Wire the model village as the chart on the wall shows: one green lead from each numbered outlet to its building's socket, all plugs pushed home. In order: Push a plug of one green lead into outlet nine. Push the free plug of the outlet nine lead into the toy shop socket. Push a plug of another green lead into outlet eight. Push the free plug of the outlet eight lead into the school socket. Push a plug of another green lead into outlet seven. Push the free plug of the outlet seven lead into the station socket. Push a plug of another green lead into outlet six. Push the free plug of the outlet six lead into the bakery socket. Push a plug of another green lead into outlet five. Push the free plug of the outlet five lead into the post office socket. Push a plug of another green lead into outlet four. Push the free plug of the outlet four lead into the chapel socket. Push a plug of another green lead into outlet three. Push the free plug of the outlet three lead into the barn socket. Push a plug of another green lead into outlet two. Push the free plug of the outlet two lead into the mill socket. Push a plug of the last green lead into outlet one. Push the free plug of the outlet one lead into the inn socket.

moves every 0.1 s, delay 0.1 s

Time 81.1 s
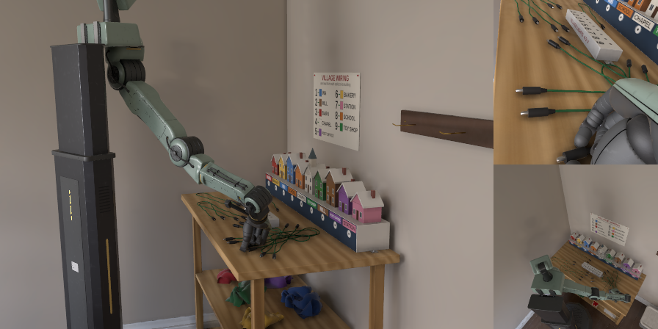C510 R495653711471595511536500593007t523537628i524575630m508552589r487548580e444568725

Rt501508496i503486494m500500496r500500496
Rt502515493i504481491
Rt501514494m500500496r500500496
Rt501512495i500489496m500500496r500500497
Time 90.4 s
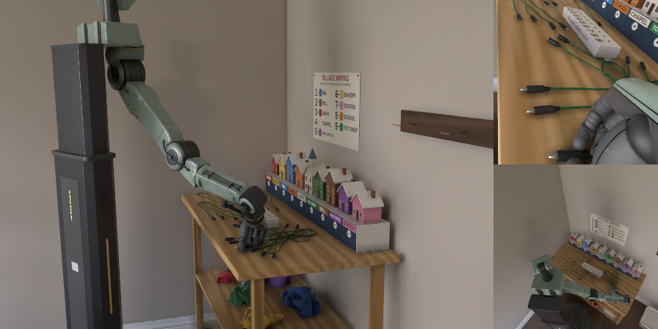C510 R493653710472595512540501592003t523539627i525568629m508552588r487548579e440571726

Rt502516493i503485492
Rt502515494i503487494m500500496r500500497
Rt501514494i502488494m500500496r500500497
Rt501515493i502487493m500500496r500500497
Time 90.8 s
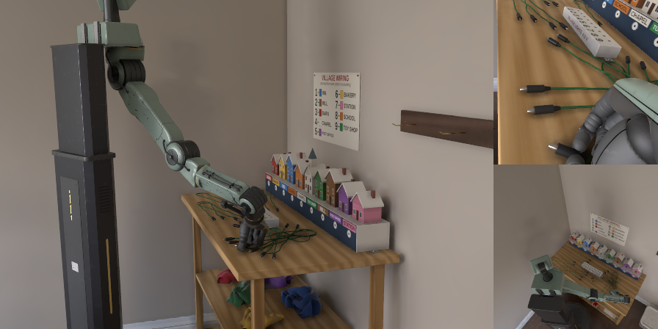C510 R493653710472595512540501592000t523542627i525566629m508552583r487548574e440571726

Rt501516492i503486492m500500496r500501497
Ri502485491m500500496r500501497
Rt502519491i500484491r500501497
Rm500501497r500501497
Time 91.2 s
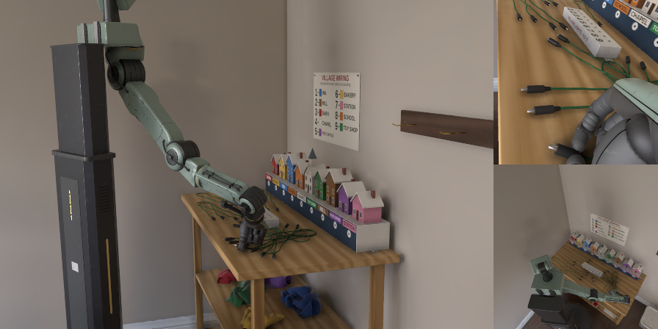C510 R493653710472595512540501592000t522542627i525565629m508553578r487549570e440571726

hold
hold
R500498500m500501499r500502499
R501493500
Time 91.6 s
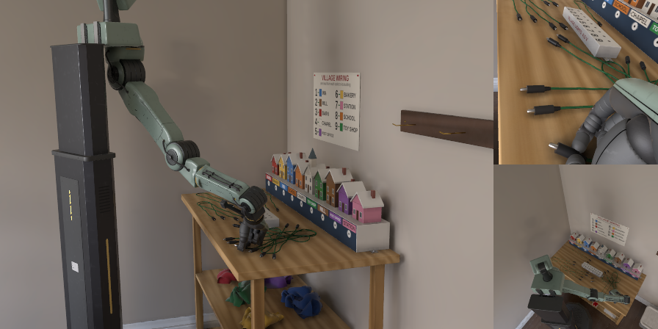C510 R493653710472595512540501592000t522543628i525566630m508554576r487551568e440571726

R506483500501503500500t502516491i503484491r500501499
R514472499501508500500t502512494i502488494m500500499r500501499
R527460497503517500500t502508496i502491496
R540451497506525500500t502511494i502490494
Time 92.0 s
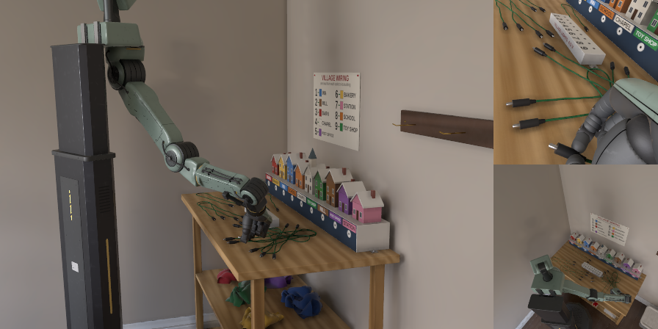C510 R500641709474595517552499585000t523542628i525566631m508554575r487553567e440572726

R545444496508528500500t502513493i503488493r500499500
R544441496511528500500t502515492i503486492
R541438498513526500500t502517491i502484490m500500501
R538436498515524499500t503519489i499484489
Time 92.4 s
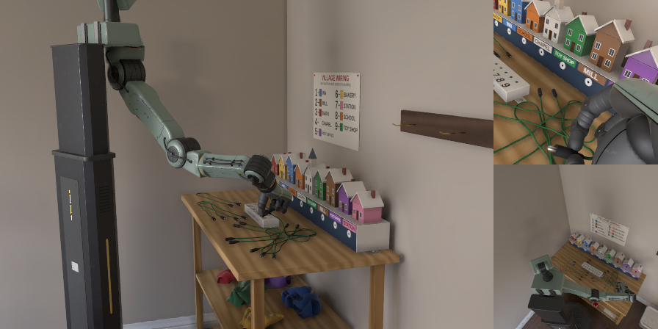C510 R520614708485590540582489556000t522542628i525565630m508554575r487552567e442567722

R533434498517522499500
R529432498518520500500t503518490
R525431499519518500500
R521430500520516500500
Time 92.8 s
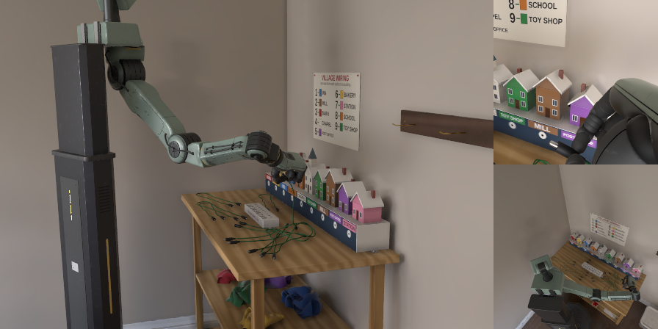C510 R534584709501577564594478525000t523543628i525565630m508554576r487552567e444563719

R517429500521513501500
R514428500522511501500
R510428500523509501500
R505428501523507501500
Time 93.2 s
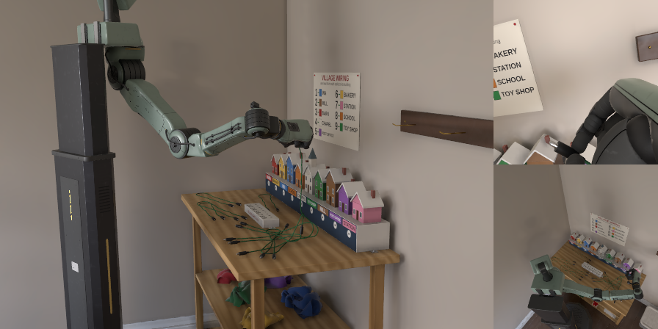C510 R540551709513553584597476500000t523543628i525565630m508554576r487552567e445558716

R501432501522505501500
R498437501521503501500
R496443501519501502500
R494450501517500502500
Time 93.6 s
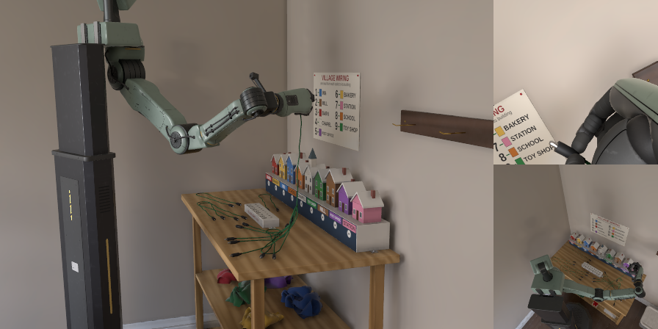C510 R540522711516526595597480489000t523543628i525565630m508554576r487552567e446554713

R493455501516500501500
R492459501514499501500
R492463501512498502500
R492466502512497502500
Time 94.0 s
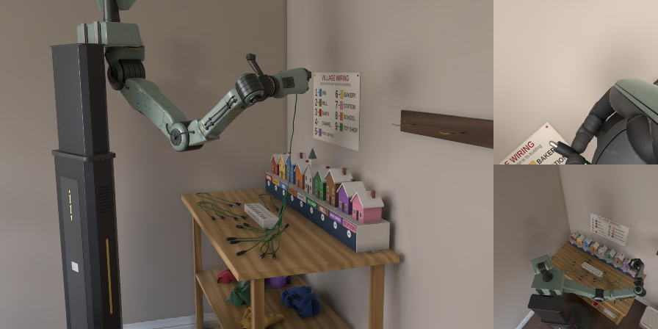C510 R537503711515506599598485486000t523543628i525565630m508554576r487552567e447551711

R492470502511497502500
R491471501510497502500
R491473501509497501500
R491476501508497501500
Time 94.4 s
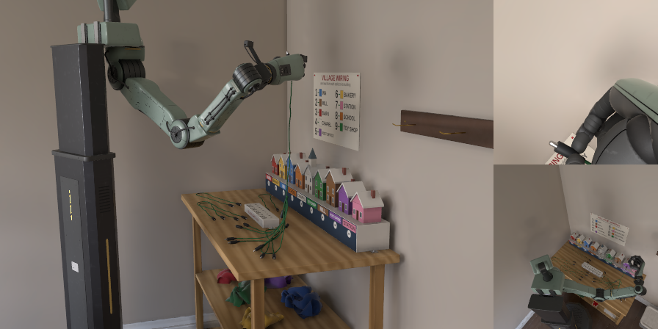C510 R533489712510491599599489489000t523543628i525565630m508554576r487552567e447549710

R491476501508497502500
R491476501508496502500
R490477502508496502500
R490477502508496502500
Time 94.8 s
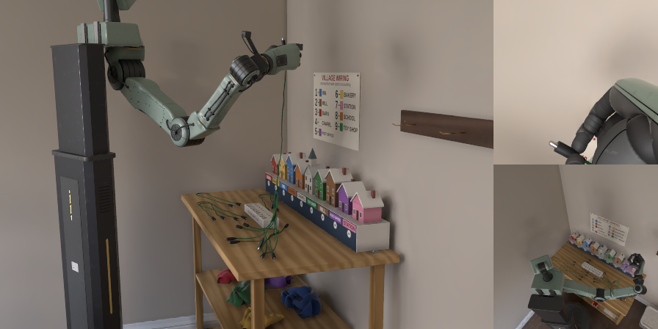C510 R528478712505479598600493493000t523543628i525565630m508554576r487552567e447548709

R489475502508495502500
R487472502509494502500
R483469502510493503500
R481467502511492504500
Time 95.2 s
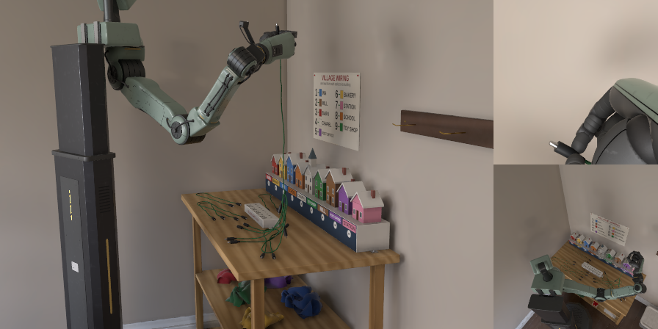C510 R522466713498466594600497501000t523543628i525565630m508554576r487552567e448545708

R485475502508493503500
R492486502505496502500
R497494501
hold
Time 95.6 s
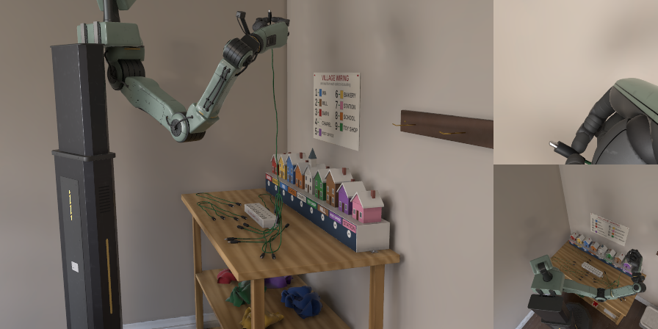C510 R518458714493458591600501508000t523543628i525565630m508554576r487552567e448544707

hold
hold
hold
R500500504500499499500
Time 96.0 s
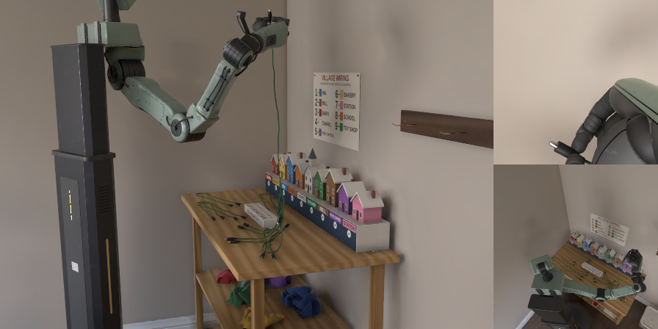C510 R518458713493458591600500508000t523543628i525565630m508554576r487552567e448544707

R499500508499499499500
R498500514498498498500
R496499520498497498500
R495499526497497497500
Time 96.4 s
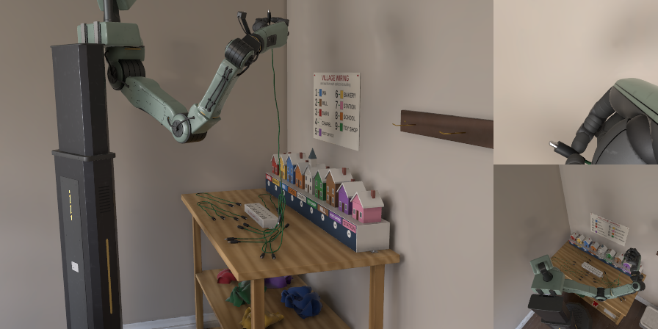C510 R517458719489460591599498511000t523543628i525565630m508554576r487552567e449545709

R495499531497496496500
R495499534497495496500
R495500537496495497500
R494500543496493496500
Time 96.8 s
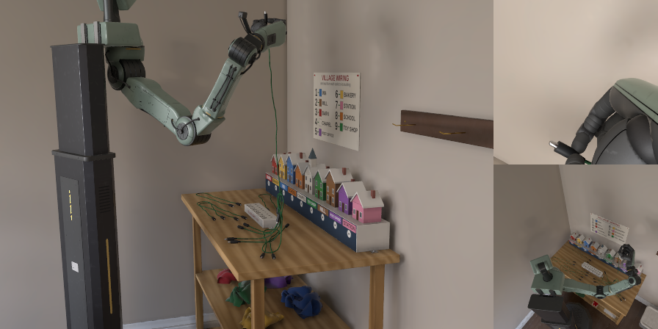C510 R515458734481466592598494518000t523543628i525565630m508554576r487552567e452548715

R492499550496492495500
R491500558496490495500
R491500565497488495500
R490500571497486495500
